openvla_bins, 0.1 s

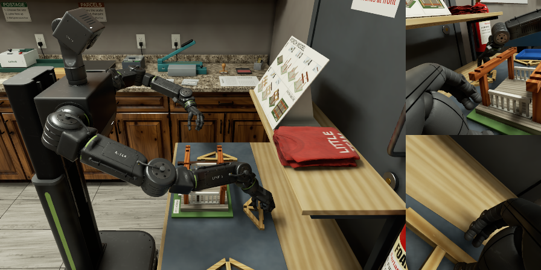R 223 281 1055, 0 87 49, 99 7 -11, 27, tips 13 19 105, 19 59 105, 5 59 105, -8 34 56, -18 33 50. L -44 -33 1335, -13 98 -18, -78 1 63, 35, tips 13 -16 104, 20 -63 105, 5 -63 106, -8 -33 55, -18 -33 50. Base. Camera 812, 0 -87 -50

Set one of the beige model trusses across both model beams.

128 129 129 128 128 128 85 128 128 128 128 128 128 128 128 128 128 128 128 128 128 128 128 128 128 128 128 128 110 128 128 128 128 128 128 128 128 128 128 128 128 128 128 128 128 128 128
